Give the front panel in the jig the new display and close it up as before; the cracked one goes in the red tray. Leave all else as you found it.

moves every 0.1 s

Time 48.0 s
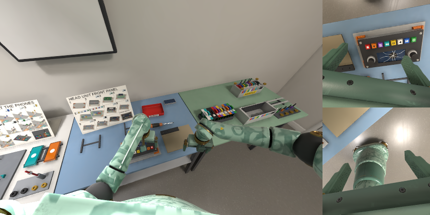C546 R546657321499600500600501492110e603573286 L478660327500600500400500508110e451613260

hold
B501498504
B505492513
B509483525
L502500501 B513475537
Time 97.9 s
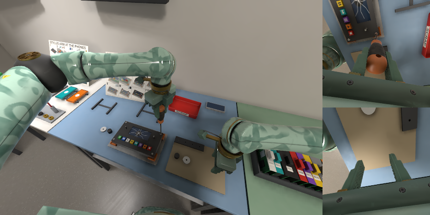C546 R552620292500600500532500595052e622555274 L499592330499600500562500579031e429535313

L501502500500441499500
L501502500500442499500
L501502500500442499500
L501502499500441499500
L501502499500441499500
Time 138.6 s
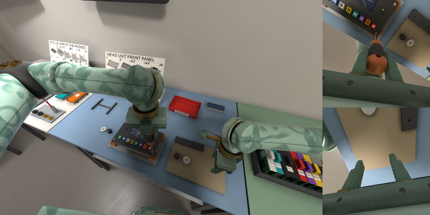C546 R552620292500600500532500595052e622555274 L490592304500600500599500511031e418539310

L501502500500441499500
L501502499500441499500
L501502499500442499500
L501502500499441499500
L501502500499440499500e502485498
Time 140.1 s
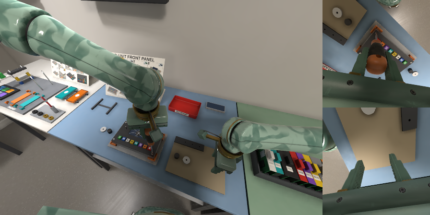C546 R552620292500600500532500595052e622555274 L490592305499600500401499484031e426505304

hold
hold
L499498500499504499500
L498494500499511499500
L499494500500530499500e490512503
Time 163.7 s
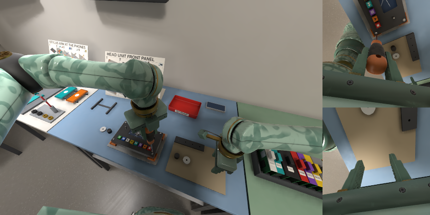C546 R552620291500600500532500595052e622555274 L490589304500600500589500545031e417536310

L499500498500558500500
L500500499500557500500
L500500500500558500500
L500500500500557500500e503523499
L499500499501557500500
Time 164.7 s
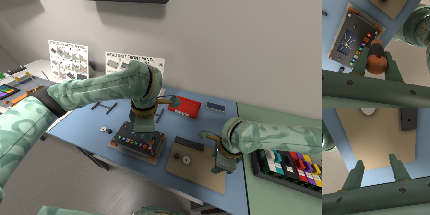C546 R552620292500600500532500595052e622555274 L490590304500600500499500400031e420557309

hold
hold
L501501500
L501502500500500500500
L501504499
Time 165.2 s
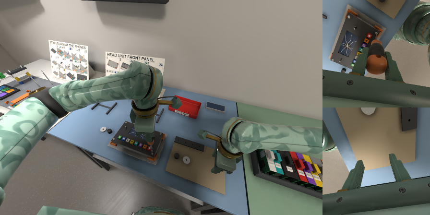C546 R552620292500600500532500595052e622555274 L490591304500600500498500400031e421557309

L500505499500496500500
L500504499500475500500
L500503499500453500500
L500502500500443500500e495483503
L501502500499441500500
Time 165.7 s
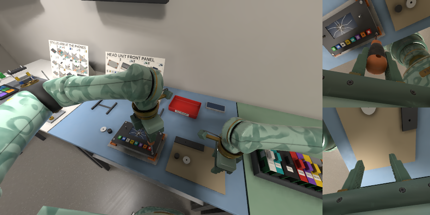C546 R552620292500600500532500595052e622555274 L490592304500600500563500422031e419552310

L501502499499441500500
L501502499500441499500
L500502499500441499500e497483500
L501502499500441499500
L501502500499441499500
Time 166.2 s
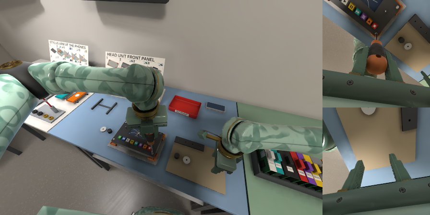C546 R553620292500600500532500595052e622555274 L490591304499600500597501522031e418540310

L501502500499441499500
L502502499500441499500
L502502499500441499500e501485499
L501502500500441499500
L501502500500441499500
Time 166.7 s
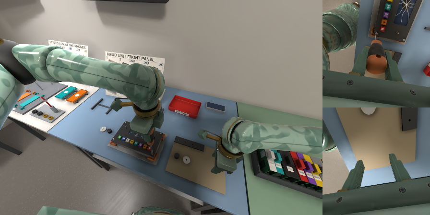C546 R552620292500600500532500595052e622555274 L490591304499600500522500597031e419528310

L501502500500441499500
L501502500500441499500
L500502500500440499500
L500502499501440499500
L500502499501441499500e503484496
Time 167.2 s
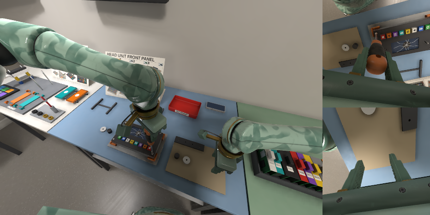C546 R552620292500600500532500595052e622555274 L490591304499600500422499562031e421516307

L501502500500442499500
L501502500500441499500
L500502500500444499500
L500502500500466499500
hold
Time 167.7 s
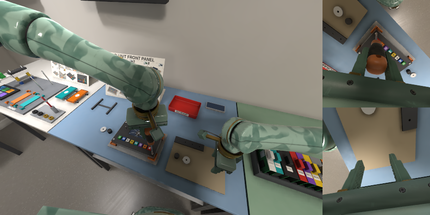C546 R552620292500600500532500595052e622555274 L490592304499600500402499482031e424507305

hold
hold
L500498499500503500500
L499494499500510500500
L499494499500528500500
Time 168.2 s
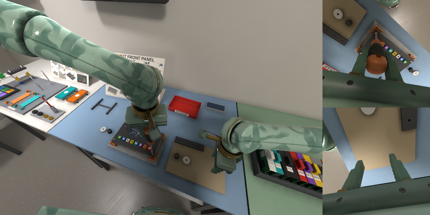C546 R552620292500600500532500595052e622555274 L490590304500600500400500494031e423507304

L499497499500545500500
L500499500500552499500
L500500501501553499500
L500500500501553500500
L500499499500553501500
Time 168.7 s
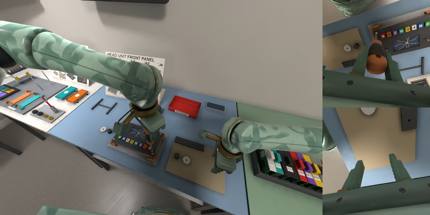C546 R552620292500600500532500595052e622555274 L490590304500600500441500581031e419517307

L500499499500553500500
L500500500500554500500e496522504
L500500500501553500500
L500500499501553500500
L500500499500553500500
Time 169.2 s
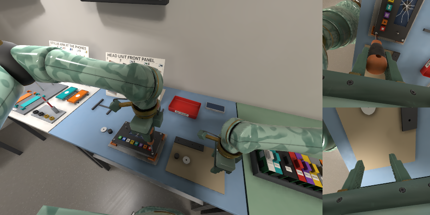C546 R552621292500600500532500595052e622556274 L490591304500600500539500592031e418529309

L500500500500552500500e498523503
L499500499501553500500
L499500499501549500500
L500499499500530500500
hold
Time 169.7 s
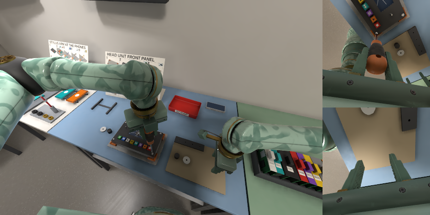C546 R552620292500600500532500595052e622555274 L490590304500600500592500539031e417537310

hold
L500500500500500500500
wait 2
L500500500
L500501501
L500503501
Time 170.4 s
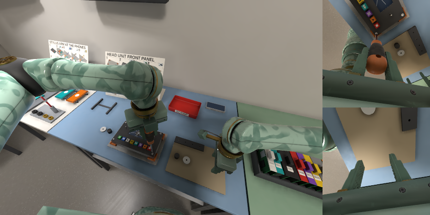C546 R552620292500600500532500595052e622555274 L490590304500600500592500539031e417537310

L499505500500504500500
L499504499500523500500
L500502499500542500500
L500502500500551500500
L499502500500553500500e501524499
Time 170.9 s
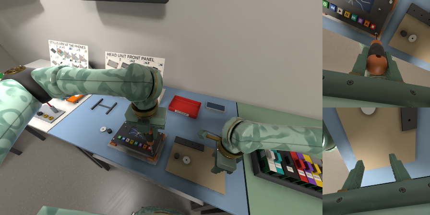C546 R552620292500600500532500595052e622555274 L490591304500600500597500476031e417543310

L499502499500554500500
L499502499500553500500
L499502499500553500500
L499502500500554500500e504523496
L499502500500554500500
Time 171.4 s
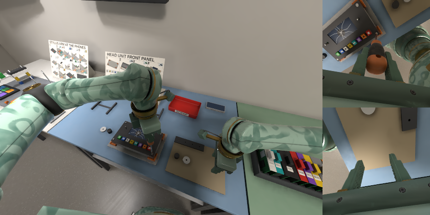C546 R552620292500600500532500595052e622555274 L490592304500600500531500405031e419555309

L499502500500553500500e503514497
L499502500500553500500e501507499
L499502500500545501500
L499502500500507501500
L499502500500465501500
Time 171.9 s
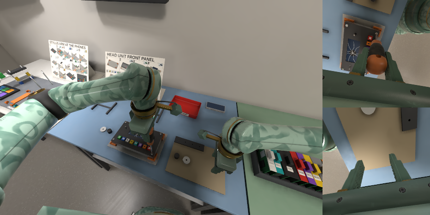C546 R552620292500600500532500595052e622555274 L490592304501600499480500402031e420558308

L499502499500446501500
L500502499500443501500
L500502500500442501500
L500502500499442501500
L500502500500442500500e498482501
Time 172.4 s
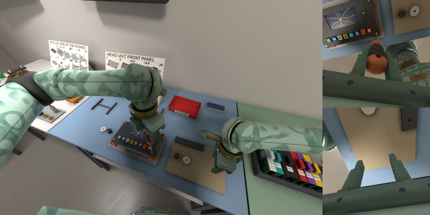C546 R552620292500600500532500595052e622555274 L490592304500600500577500436031e417545310

L500502499500442500500
L501502499500441500500
L501502500500442500500
L501502500499442500500e500486500
L500502500500441499500
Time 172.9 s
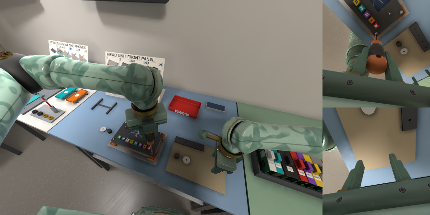C546 R552620292500600500532500595052e622555274 L490591304500600500592500540031e417534310

L500502500500442499500e500485498
L501502500500442500500
L501502500500442500500
L500502500500442499500
L500502501500442499500e501486498
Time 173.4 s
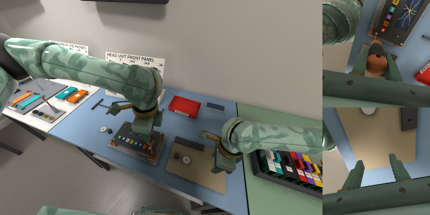C546 R552620292500600500532500595052e622555274 L489592304500600500506500600031e418524309

L500502501500442500500
L501502500500442500500
L500502500501443500500
L500502500501442500500
L500502500500441500500
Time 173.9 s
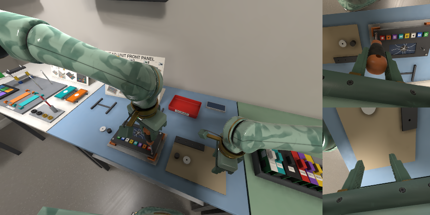C546 R552619291500600500532500595052e622554274 L490590304500600500414500551031e421512306

L500502500500442500500
L500502500500442500500e507482495
L499502500500442500500
L499502499500442500500
L500502499500442500500e516473488
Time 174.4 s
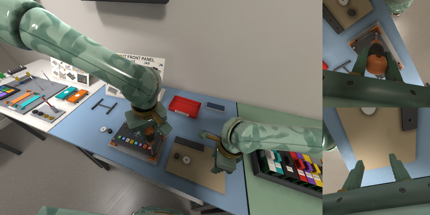C546 R553620292500600500532500595052e622555274 L490592305500600500416500446031e426502303

L500502499500447501500
L500502499500467501500
hold
L499502500500498500500
hold
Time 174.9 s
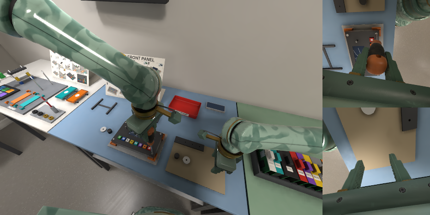C546 R552620292500600500532500595052e622555274 L490592304500600500444500417031e431495299

L499501500500501500500
L500497499500504500500
L500494499500511500500
L500494499500528500500
L500497500501545500500
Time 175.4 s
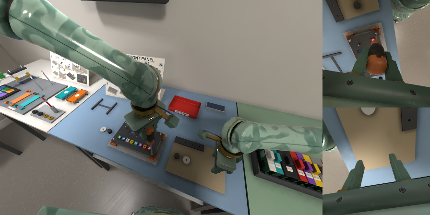C546 R552620292500600500532500595052e622555274 L490590304500600500421500439031e428496300

L500499500501552500500
L500500500500553500500
L500500500500553500500
L500500500500553500500
L500500500500553500500
